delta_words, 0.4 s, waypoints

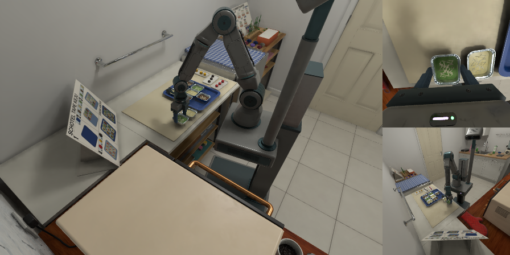R -35 818 946, 0 100 0, 59 0 80, 69. Base. Camera 872, 2 69 73, 100 -3 0

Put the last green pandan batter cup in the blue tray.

R right 35 up 39 away 59 tipaway 0 close 3 B500500500
